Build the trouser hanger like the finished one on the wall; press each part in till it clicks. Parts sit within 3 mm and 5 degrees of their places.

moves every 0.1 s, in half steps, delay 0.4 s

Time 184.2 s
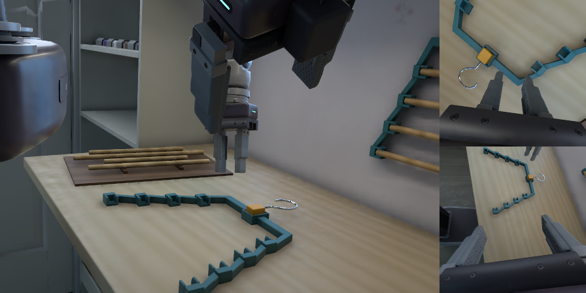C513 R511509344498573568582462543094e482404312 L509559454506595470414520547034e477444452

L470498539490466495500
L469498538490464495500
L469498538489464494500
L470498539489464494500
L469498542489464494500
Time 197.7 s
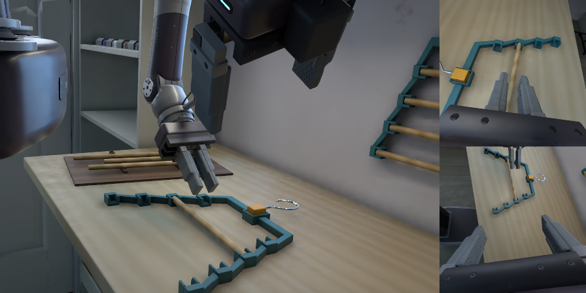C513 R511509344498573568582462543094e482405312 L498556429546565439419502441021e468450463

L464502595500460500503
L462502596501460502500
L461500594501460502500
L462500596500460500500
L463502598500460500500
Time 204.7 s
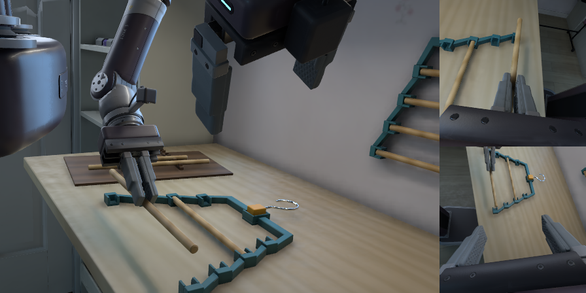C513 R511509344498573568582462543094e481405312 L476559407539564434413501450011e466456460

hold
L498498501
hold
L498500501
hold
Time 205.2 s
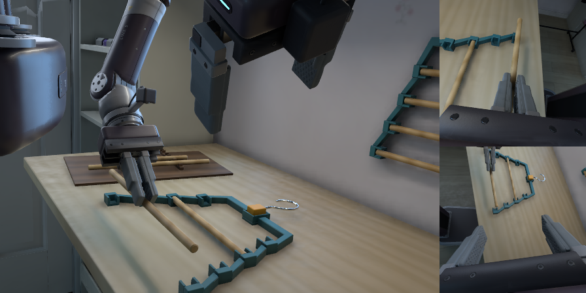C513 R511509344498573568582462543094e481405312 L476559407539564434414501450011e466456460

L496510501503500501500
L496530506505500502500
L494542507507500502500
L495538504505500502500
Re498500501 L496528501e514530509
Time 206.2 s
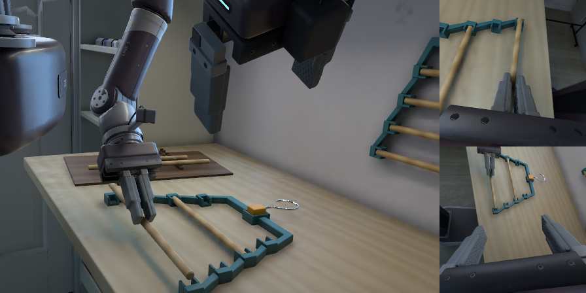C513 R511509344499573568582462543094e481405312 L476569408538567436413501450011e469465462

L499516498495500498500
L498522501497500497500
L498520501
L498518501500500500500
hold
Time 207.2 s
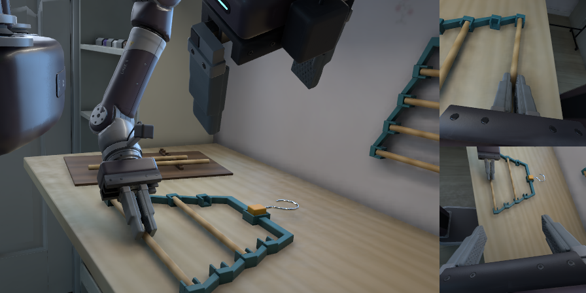C513 R510509343499573568582462543094e481405312 L477573407540563433414502450011e468472464

hold
hold
hold
hold
hold
hold
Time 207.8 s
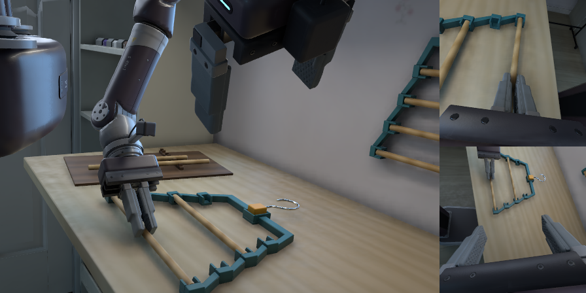C513 R511509344498573568582462543094e481405312 L477572408539565434413501450011e469470462

hold
L497502499
L497506499502500499510
hold
L498502501500500500500
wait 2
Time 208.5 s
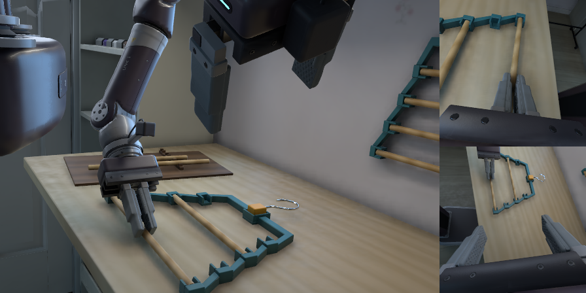C513 R511509344498573568582462543094e481405312 L476573407539564434414501450011e469470463

hold
L497472499
L497446503
L496426523500490500500
L494424545500480500500
L491444570499472498500
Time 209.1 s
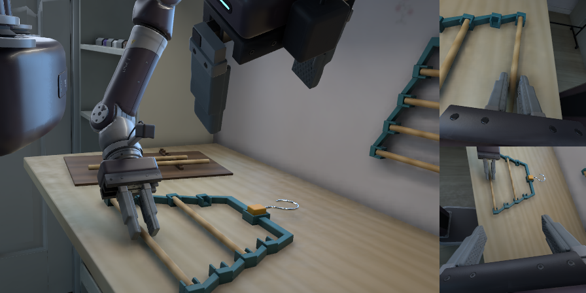C513 R511509344498573568582462543094e481405312 L476573408539564434414501450021e468469463

L491470587497466499500
L490488596498462501500
L490496596500460500500
L490500596500460500500
L490502596500462500503
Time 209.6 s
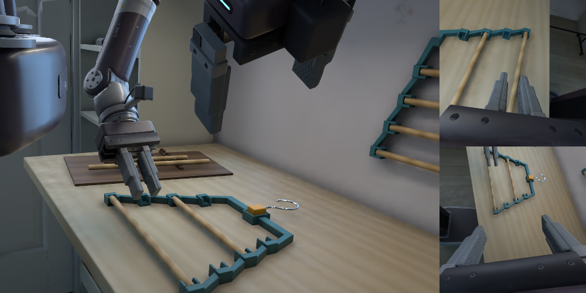C513 R511509344498573568582462543094e481405312 L475557419549565441422502437021e454453471

L488502597500462500500
L487500595500460500500
L486500598500460500500
L486500598500462500500
L486502598501462502500
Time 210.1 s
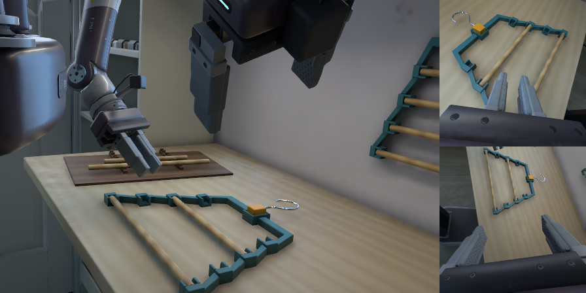C513 R511509344498573568582462543094e481405312 L473557441565564459445501416024e438452478

L486500598501460502500
L485500596502460499500
L485500596502462499500
L485500596500462500500
L484500596501460502503
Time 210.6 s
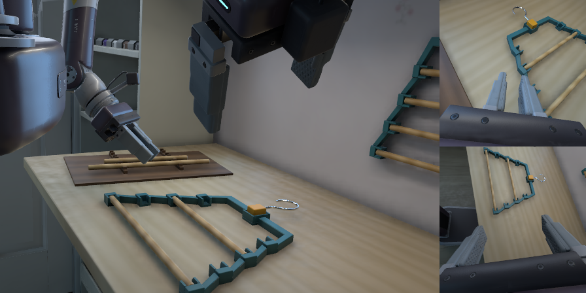C513 R510509344498573568582462543094e481405312 L469557469575564485480500402024e424451481

L484500596501460502500
L484500596500460500500
L484500596502460499500
L483500590503464501500
L489500556501476502500
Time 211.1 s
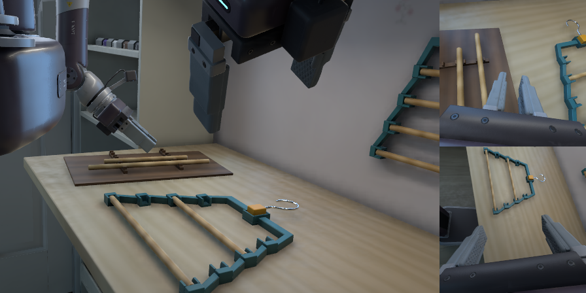C513 R510509344499573568582462543094e481405312 L466557492576564509512500401026e420452482

L496498519
L500498500
hold
L501504497
L501530497
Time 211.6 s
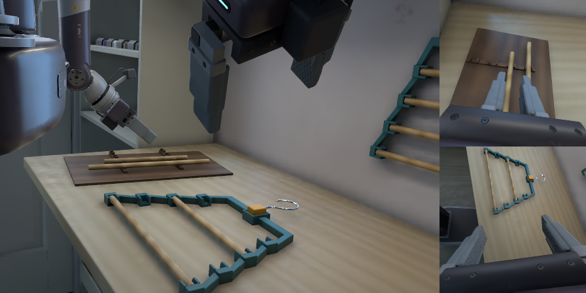C513 R510509344499573568582462543094e481405312 L462558515570564531541500409027e420453483

L500558496
L500560496
L501546497
Re498500501 L499522498e502524510
L499506496
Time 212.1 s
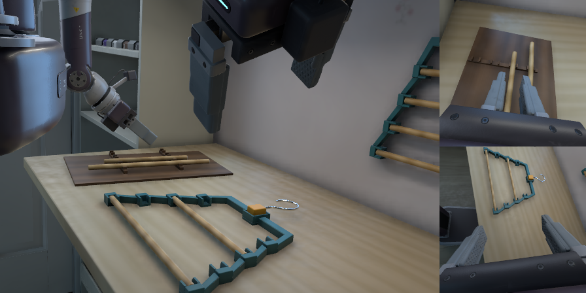C513 R510509344499573568582462543094e481405312 L462560515570564532542500409027e420455484

hold
L499498498502500499473
hold
L499498498
hold
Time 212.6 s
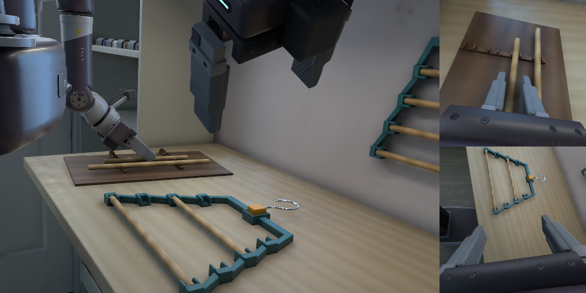C513 R511509344499573568582462543094e481405312 L462570515570564532542500409027e420465486

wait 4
L501496497
hold
L500498496
hold
hold
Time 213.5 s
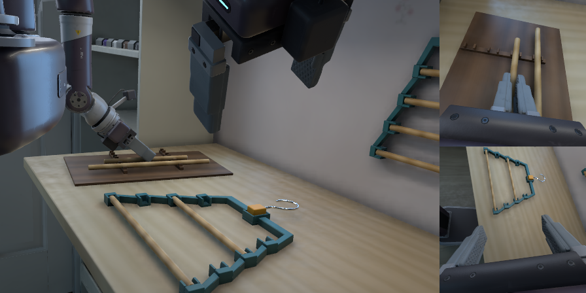C513 R510509344499573568582462543094e481405312 L462570515570564532542500409011e420465486

L499472498
L502446495500502500500
L516434475500512500500
L532442449500524500500
L542464430500534500500
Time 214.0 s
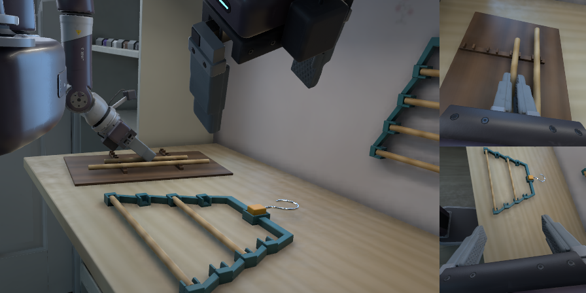C513 R510509344499573568582462543094e481405312 L462569515570564533542500409011e420464486

L547486422500538500500
L549498421499538498500
L550500419499540498500
L548502419499540498500
L547502417500540500500
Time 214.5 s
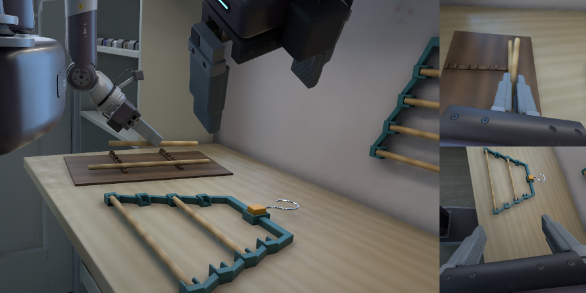C513 R510509344499573568582462543094e481405312 L469557504574564520525501403011e423452483

L546502418500538500500
L546502418500538500500
L544502421499540498500
L544502421499540498500
L543502421499538498500
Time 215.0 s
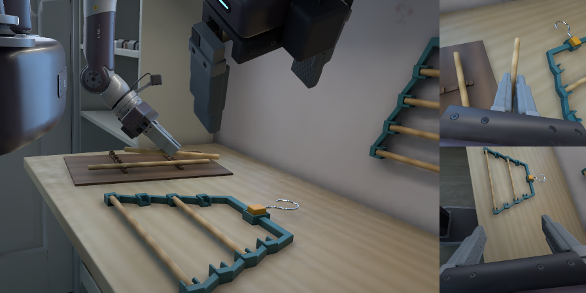C513 R511509344499573568582462543094e481405312 L483558482576564492488501401011e436452481

L543502421500538500500
L543500421500538500500
L543500421500538500500
L541500422499538498500
L539502423499538498500
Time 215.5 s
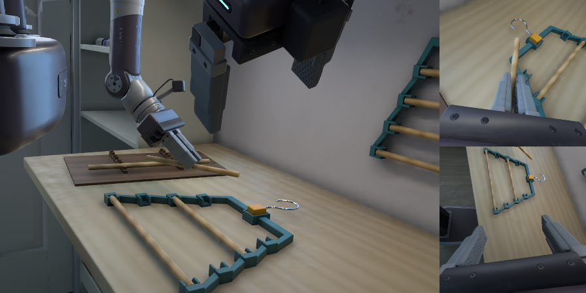C513 R511509344499573568582462543094e481405312 L494559462569564466455501411011e451454476

L539502423500538500500
L540502425500538500500
L540500425500538500500
L537500430499534498500
L523500455499522498500
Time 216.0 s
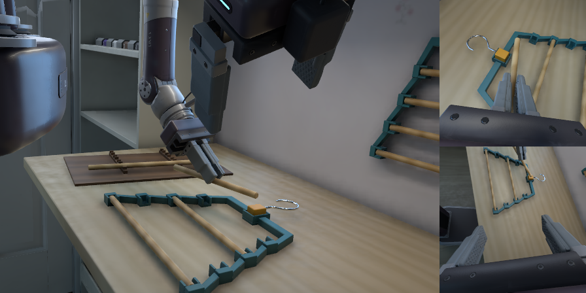C513 R511509344499573568582462543094e481405312 L506560441553564445427501431011e467455466

hold
hold
hold
hold
hold
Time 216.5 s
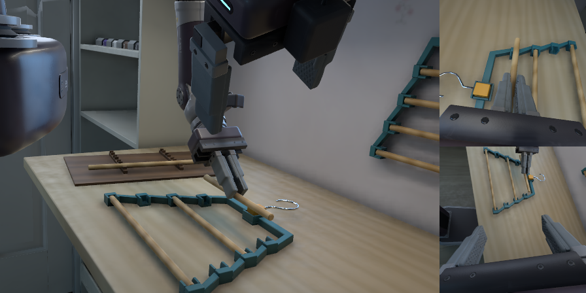C513 R511509344498573568582462543094e481405312 L513561428539564434413501450011e477457457

hold
L498498501
hold
hold
hold
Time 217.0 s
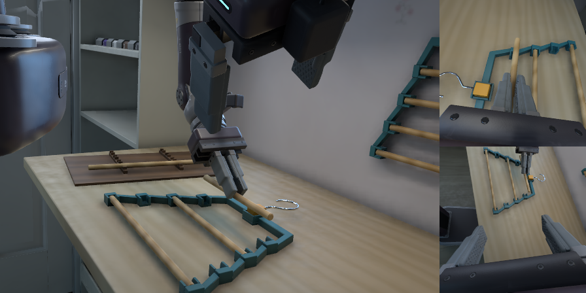C513 R511509344498573568582462543094e481405312 L513561428539564434413501450011e477457457

L497512503503500503500
L494526507506500504500
L496530506508500503500
L497528503507500502500
L497526499
L499520496
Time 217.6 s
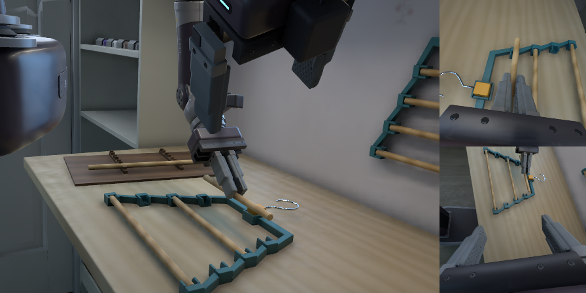C513 R511509344498573568582462543094e481405312 L513562428539565434413501450011e477457457

L500514496
L502510493
L502510493497500499500
L500512496495500498500
L500518500492498497500
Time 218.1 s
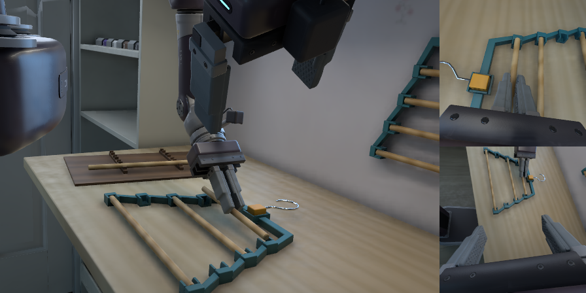C513 R511509344498573568582462543094e481405312 L512569429537568437413501450011e478463457

L498522501494498496500
L497518499
hold
hold
hold
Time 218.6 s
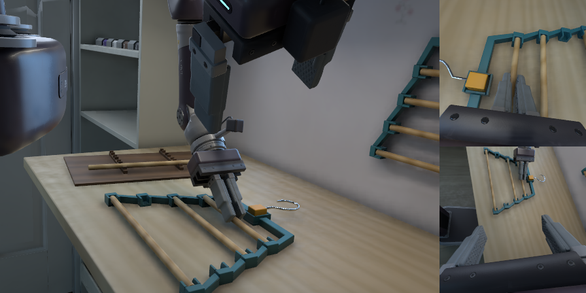C513 R511509344499573568582462543094e481405312 L513573428539564434413501450011e478469458

L497504499
L498492501
L498490501
hold
L497492497
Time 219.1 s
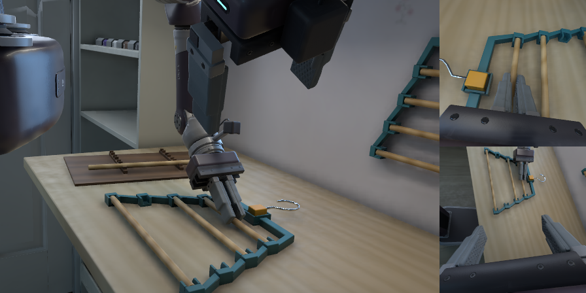C513 R510509343499573568582462543094e481405312 L513573428540563433414502450011e478470458

hold
hold
hold
L498502501
L498506501498500501510
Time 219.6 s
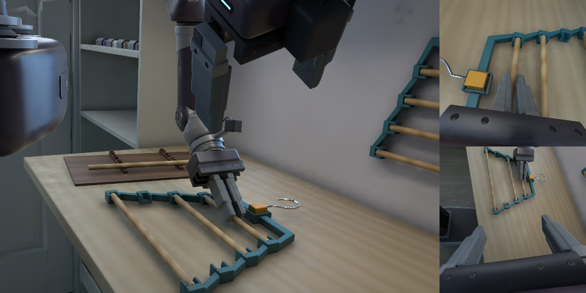C513 R511509344499573568582462543094e481405312 L513572428539564434414501450011e478467458

L497506499
hold
hold
hold
hold
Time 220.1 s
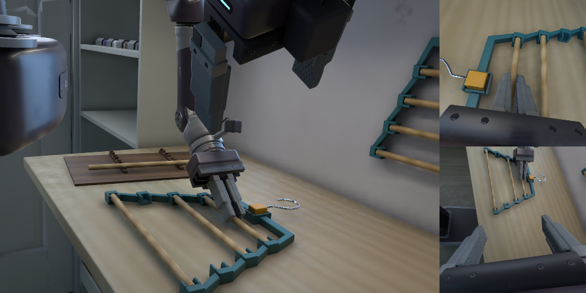C513 R511509344498573568582462543094e481405312 L513573428539564434414501450019e478468458

L498472501
L497444503
L489426517502490499500
L477428535500480500500
L468446551500470500500
L464472561498464501500
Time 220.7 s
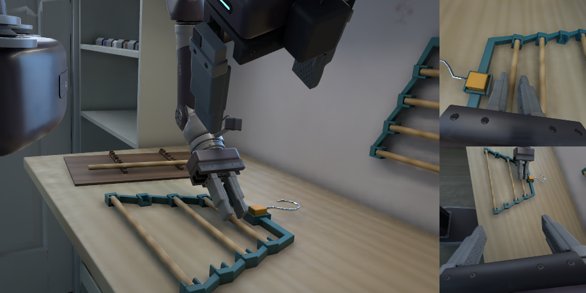C513 R511509344498573568582462543094e481405312 L513569428539564434414501450021e478467458

Re498500501 L461490566498462501500e452488547
L459498567498462501500
L459500567500462500500
L459500567500462500503
L459500565500462500500
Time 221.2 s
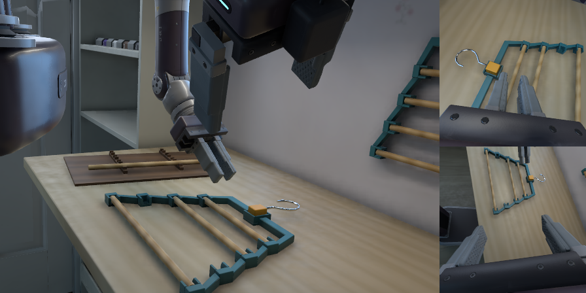C513 R511509344498573568582462543094e481405312 L505557442555564447430501428021e466452465

L459500567500462500500
L459500567500462500500
L458500568503462501500
L458500568501462502500
L458500568500462500500
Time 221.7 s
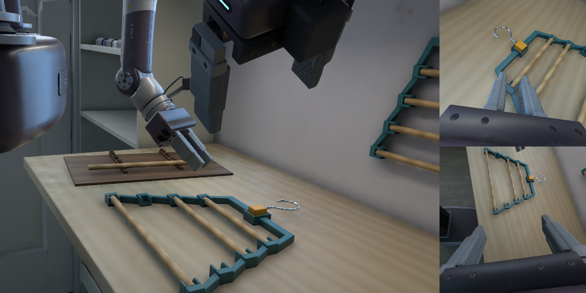C513 R511509344498573568582462543094e481405312 L496557458569564466455500411024e454451473

L458500568500462500500
L456500569501462502500
L455500567501462502500
L455500567500460500503
L456500569500460500500
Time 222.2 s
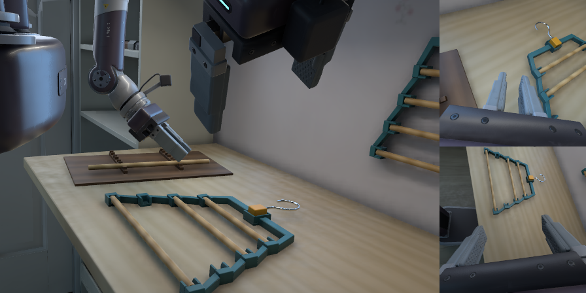C513 R511509344498573568582462543094e481405313 L485557476577564491488500401024e440452479

L456500569503462501500
L454498569503462501500
L456498564501464502500
L472498539500476500500
L491498514
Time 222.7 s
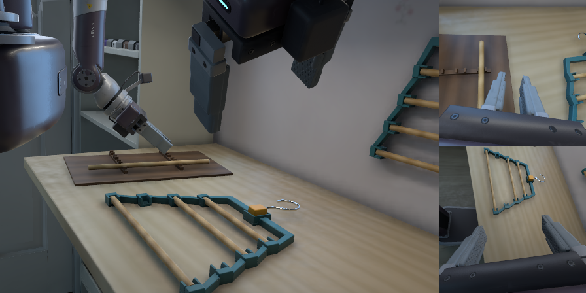C513 R511509344498573568582462543094e481405313 L472558496574564520526500403027e428452481

hold
hold
hold
hold
hold
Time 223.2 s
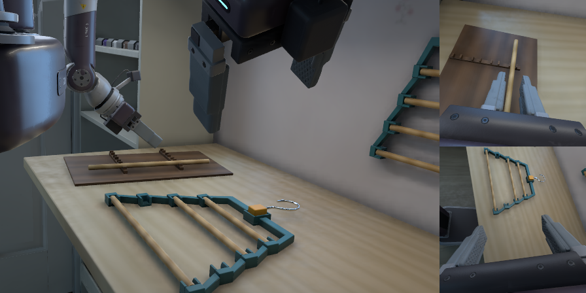C513 R510509344499573568582462543094e481405313 L466558505570564532542500409027e424452482

L500498496
hold
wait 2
L499530498
L500560500501500502500
L499564498
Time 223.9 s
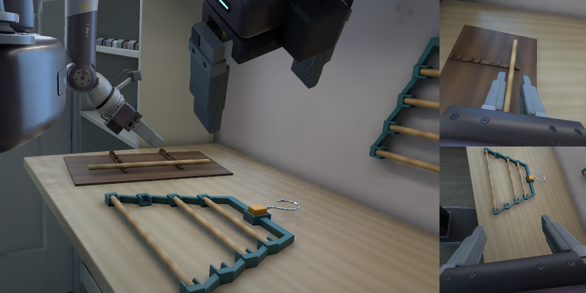C513 R511509344499573568582462543094e481405313 L467558505570564532542500409027e425452482

L499544498
L499522498
hold
hold
L499498498500500500473
L499498498
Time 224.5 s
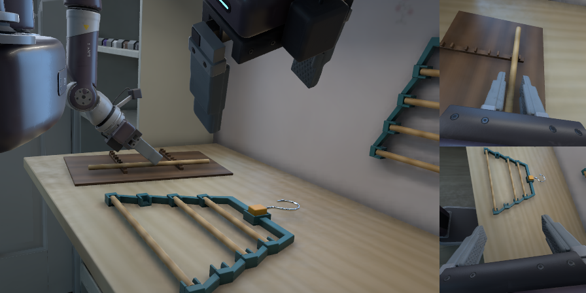C513 R511509344499573568582462543094e481405313 L467570505570564532542500409027e425464484

hold
hold
hold
hold
L499472498
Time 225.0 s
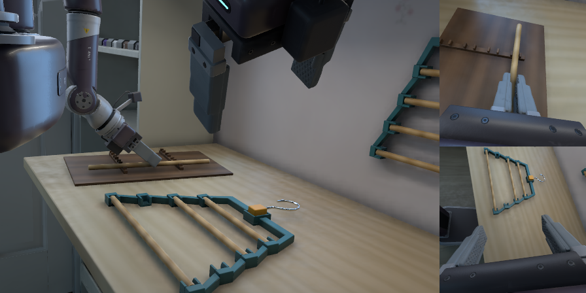C513 R511509344499573568582462543094e481405313 L467570505569564532542500409011e425464484

L500446494500502500500
L506436472500512500500
L516444447499524498500
Re498500501 L521464427499534498500e506468498
L524484418499538498500
L523498416499540498500
L523500416500540500500
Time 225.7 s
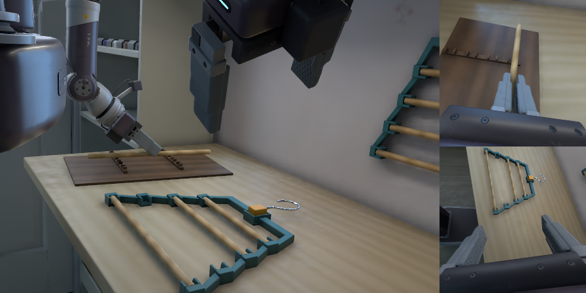C513 R510509344499573568582462543094e481405313 L468561501571565529537501407011e425453481

L521500417500538500500
L523500414499538498500
L520502413499540498500
L521500415500540500500
L520500417500538500500
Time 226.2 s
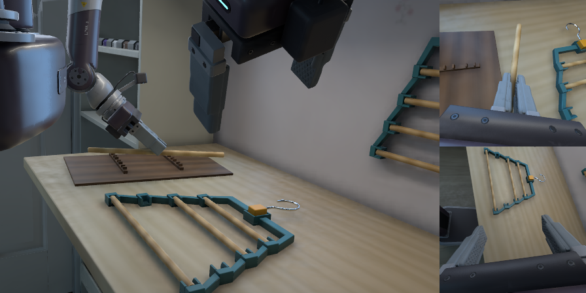C513 R510509344499573568582462543094e481405313 L474558481576565504505501400011e429451481

L518500418500538500500
L517502416499538498500
L517500416499538498500
L518500418500538500500
L516500419500538500500
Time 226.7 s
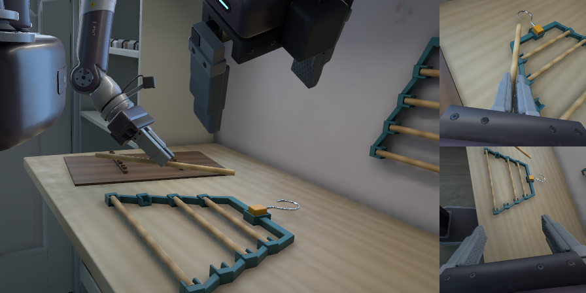C513 R511509344499573568582462543094e481405313 L479558462574565481474501403011e437452479

L516500419500538500500
L514500420500538500500
L514500420499538498500
L514502420499538498500
L515502421500538500500
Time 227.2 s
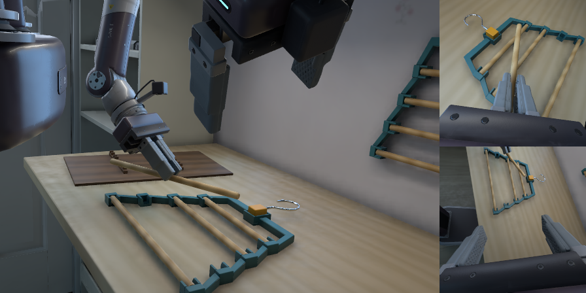C513 R511509344499573568582462543094e481405313 L484559441563565457443501418011e450453474

L512500427500536500500
L508498454499522498500
hold
L497498499
hold
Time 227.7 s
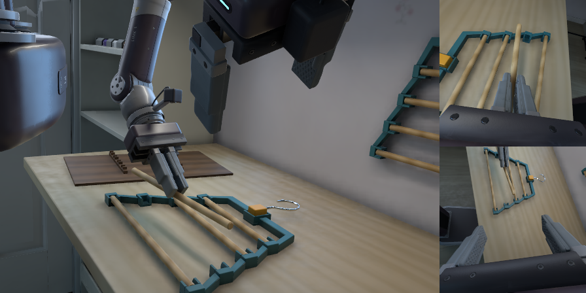C513 R511509344499573568582462543094e481405313 L488560418543565437417501444011e470454459

L498500501501500502500
L498514505503500503500
L495530508505500502500
L494536507505500502500
Re498500501 L495532504503500503500e509528507
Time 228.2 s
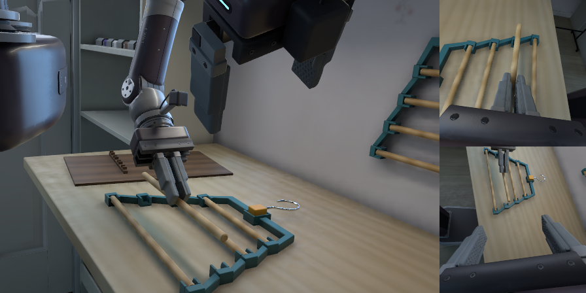C513 R511509344499573568582462543094e481405313 L489560414539564434413501450011e471454458

L496526501
L497520499
L502514495
L503510492
L502510495499500498500
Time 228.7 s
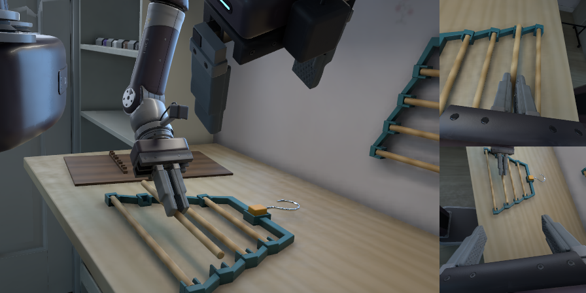C513 R511509344498573568582462543094e481405313 L488567415537567436413501450011e473460459

L499512498497500497500
L498518501495500498500
L497522499497500497500
L497518499
hold
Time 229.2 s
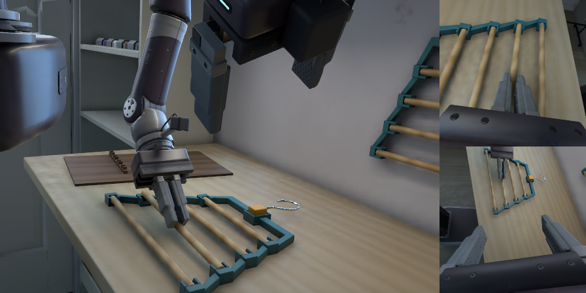C513 R511509344498573568582462543094e480405313 L489571414537567436413501450011e474464459

L499516498501500504500
hold
hold
L498502501
L496492501
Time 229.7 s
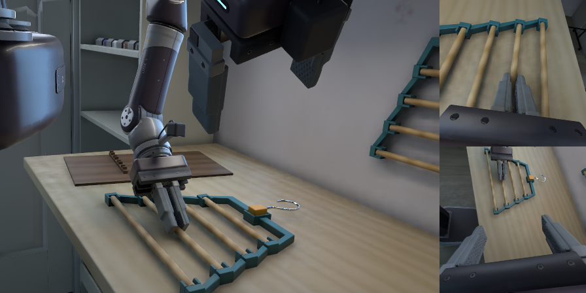C513 R510509343499573568582462543094e481405313 L489573414540563434413502450011e473469461

L498488501
hold
hold
hold
hold
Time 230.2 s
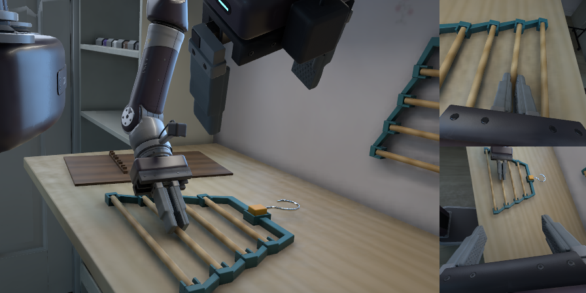C513 R511509344498573568582462543094e480405313 L489573414539564434413501450011e473468460

L498498501
hold
L498502501
L498506501502500499510
L497506499
hold
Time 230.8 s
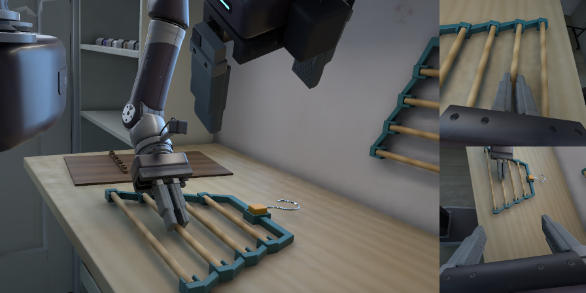C513 R511509344498573568582462543094e480405313 L489572414538564434413500450011e473467460

hold
L498492501
L497460499
L492426495500500500505
L477412485
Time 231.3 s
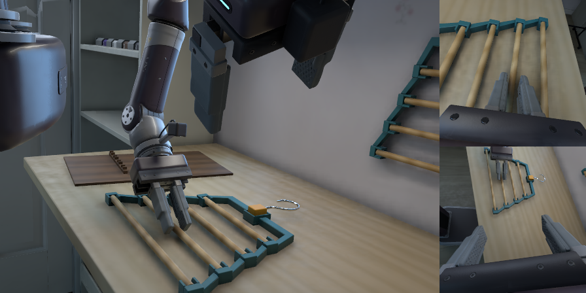C513 R511509344498573568582462543094e480405313 L489573414538565434413501450021e473468460

L463414476498500501507
L448426464
L437436458499502498507
L431442456499502498500
L436448456
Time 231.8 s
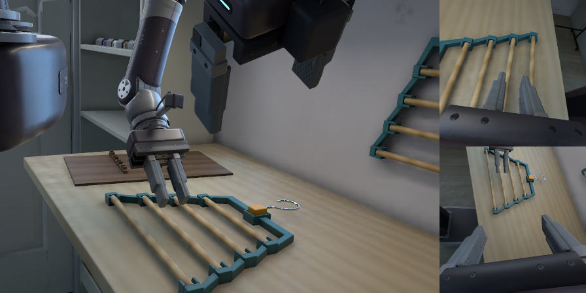C513 R511509344498573568582462543094e481405313 L486559413539565435413501450033e471455459

L458468469
L482486486
hold
hold
hold
